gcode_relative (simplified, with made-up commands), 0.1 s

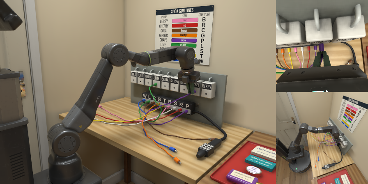R 716 -219 201, 35 0 -94, 1 -100 0, 8. Base. Camera -368 -861 501, 70 68 -24, 70 -72 1

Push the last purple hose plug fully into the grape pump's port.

G91 G1 X-2.0 Y-0.1 Z-0.7 A-0.1 B0.3 C-0.3 S22.0
